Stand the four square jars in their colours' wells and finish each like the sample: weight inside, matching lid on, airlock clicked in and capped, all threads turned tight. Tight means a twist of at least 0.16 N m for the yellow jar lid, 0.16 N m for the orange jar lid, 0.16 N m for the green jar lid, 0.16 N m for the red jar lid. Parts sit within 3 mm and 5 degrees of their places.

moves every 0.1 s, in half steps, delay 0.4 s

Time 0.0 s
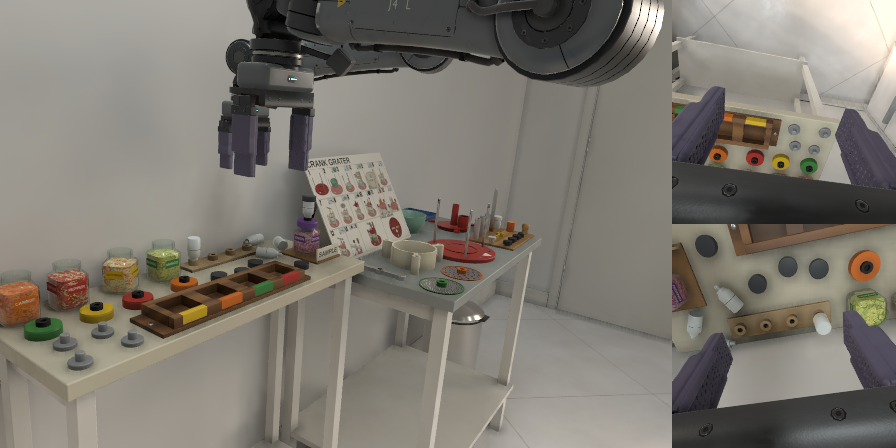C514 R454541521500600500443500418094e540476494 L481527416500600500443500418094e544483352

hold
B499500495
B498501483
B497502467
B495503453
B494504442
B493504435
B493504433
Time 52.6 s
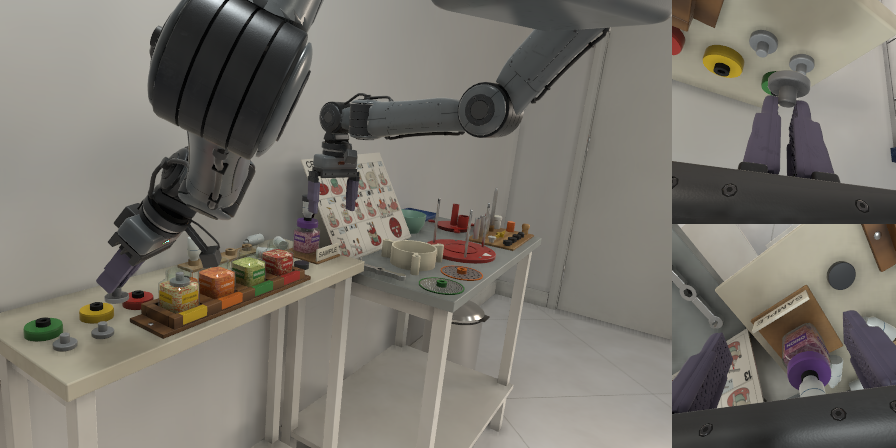C514 R503568548500600500415500447094e572502490 L421575428440579513478500402012e481499344

L555480594503530501500e489520547
L553486590504528503500
L548498584502526504500
L539514564501522502500
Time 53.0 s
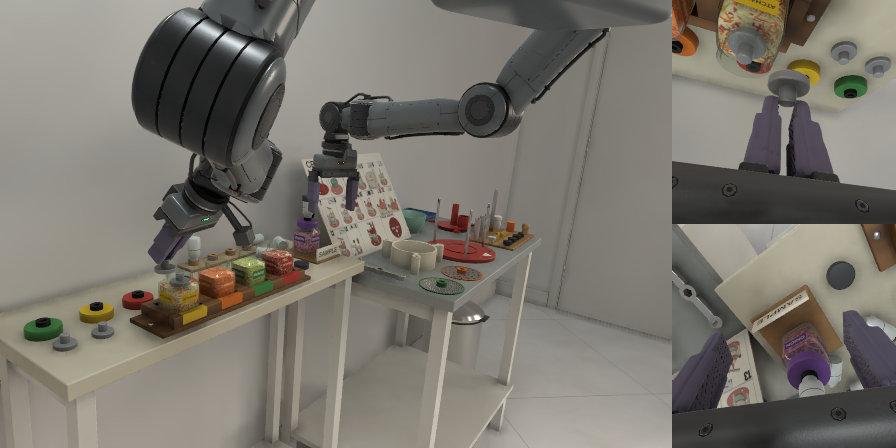C514 R502568548500600500415500447094e572503490 L434569452445579528454500411012e476502351

L521530535503514501500
L508530512502508499500
L503516501500504500500
hold
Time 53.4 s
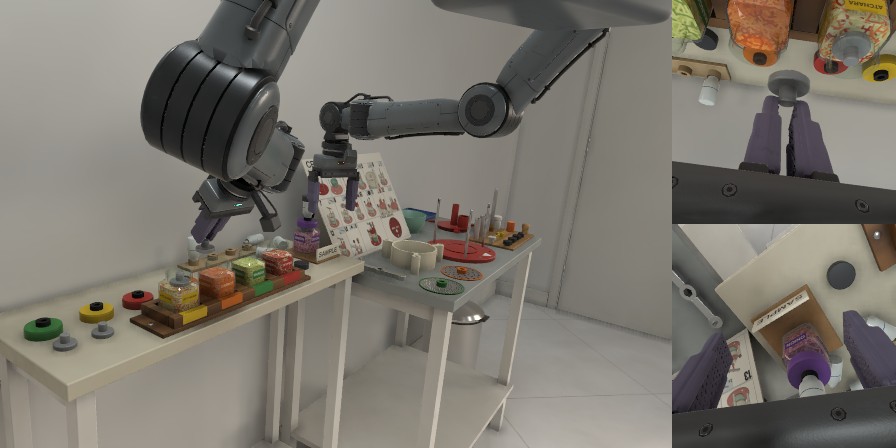C514 R502568548500600500415500447094e572503490 L446567472451577540436500423012e474507363

hold
hold
hold
L498510501
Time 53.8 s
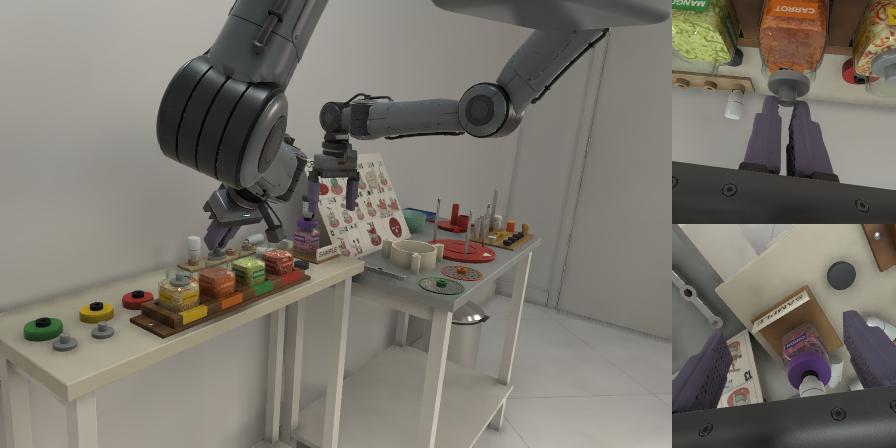C514 R503568548500600500415500447094e572503490 L449572476454577545430500428012e476509365

L499518503
L501520502
L501520502
L500520500
L500518500
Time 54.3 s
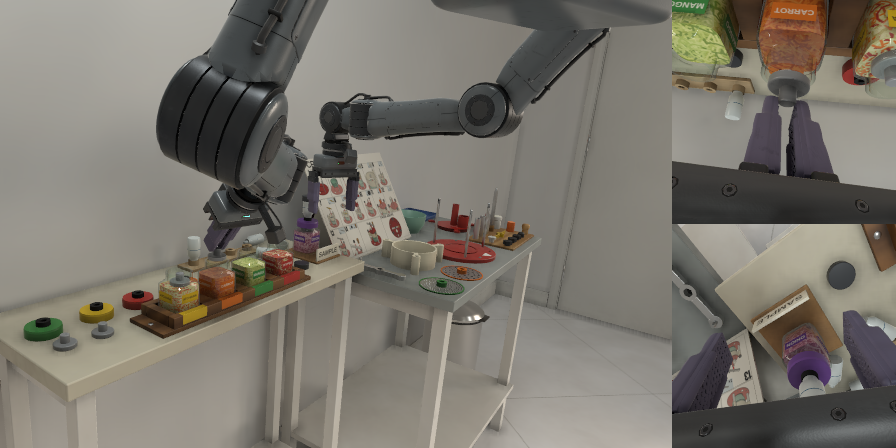C514 R502568548500600500415500447094e572503490 L449573476454577544430500428012e476509365

L500510500
hold
hold
L500500500500500500510
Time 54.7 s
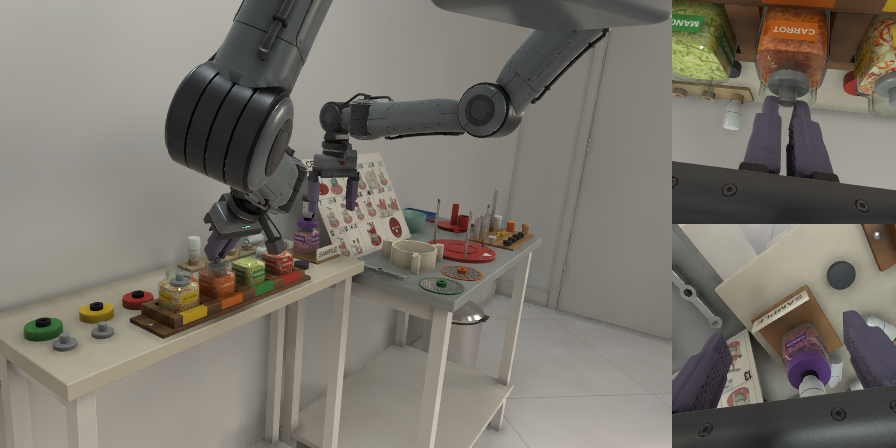C514 R503568548500600500415500447094e572503490 L449577477454577545430500428012e477510367

L500500500500500500504
hold
hold
hold
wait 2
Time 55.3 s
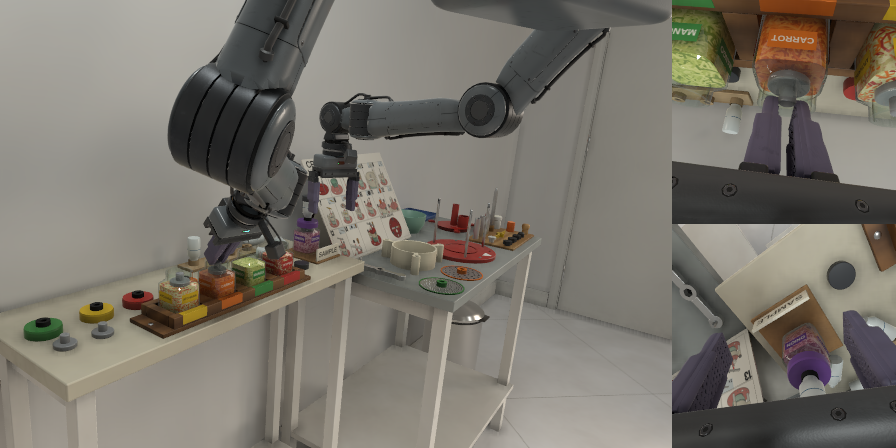C514 R503568548500600500415500447094e572503490 L449579477454577545430500428012e478510367

hold
L500484500
L495472494
L471476465499490498500
L446488432498478496500e489478459
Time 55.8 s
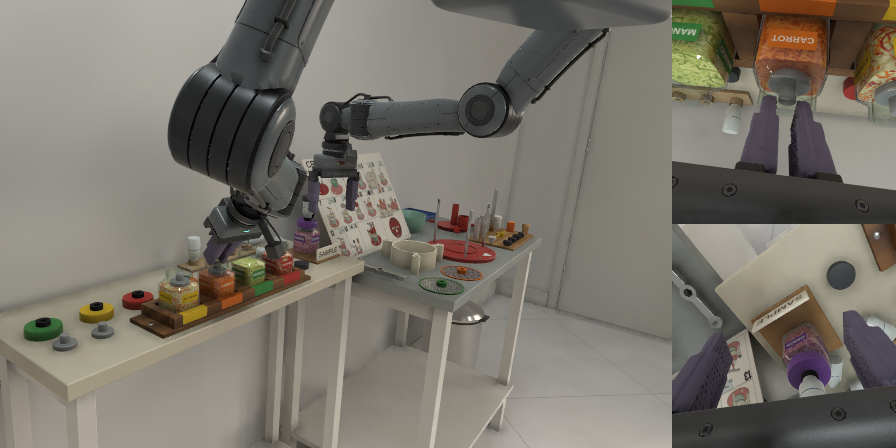C514 R503568548500600500415500447094e572503490 L449579477454577545430500428015e478510367

L434496416498472496500
L431498413497472499500
L432498410497470499500
L432498410500470500500
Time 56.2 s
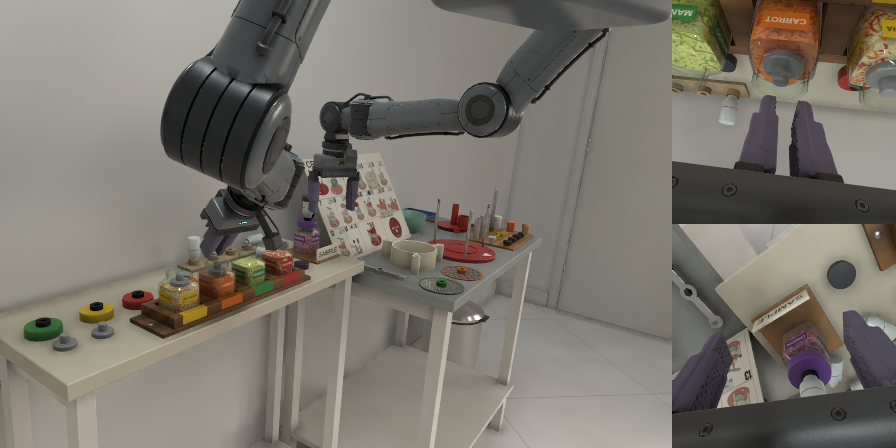C514 R503568548500600500415500447094e572503490 L446574474453577543433500426016e477508364

L430500411500470500500
L429502410498468501500e507484468
L433510412499470503500e507488477
L436524420501470502500e510496489
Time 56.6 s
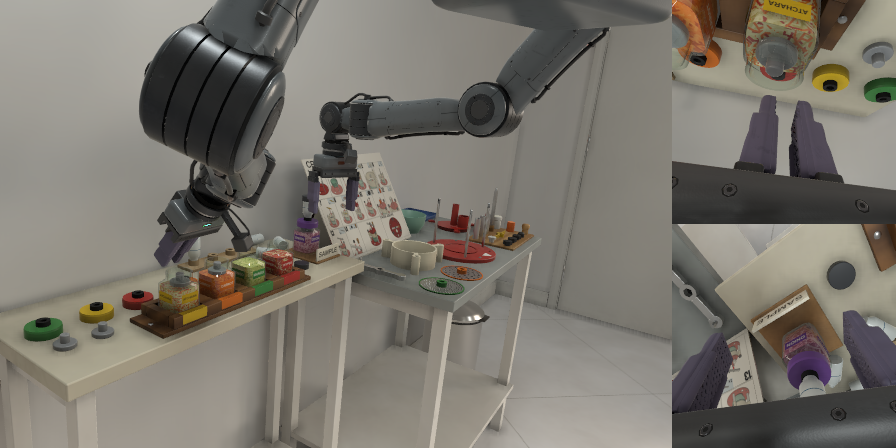C514 R503568548500600500415500447094e572502490 L431573454446579531451500413016e476503353

L454552444501472502500
L470572474500474504500
L478568495500480504500
L477548502501488502500
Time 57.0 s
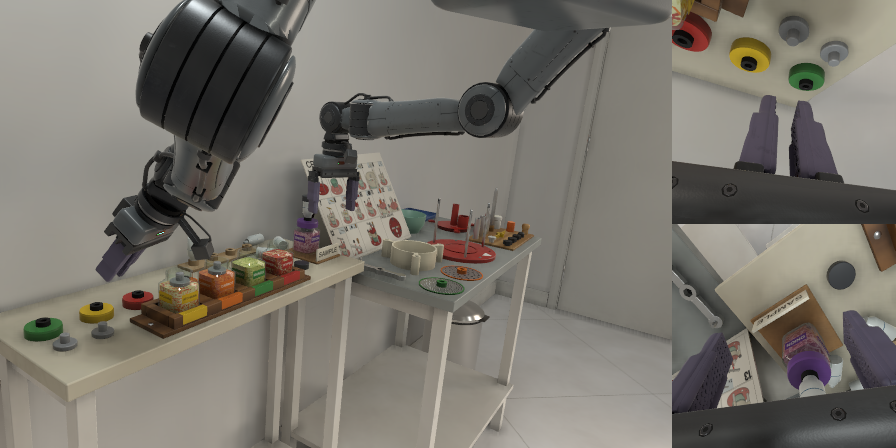C514 R502568548500600500415500447094e572502490 L416574434440578517472500404016e479500346

L483524501
hold
hold
L502500499
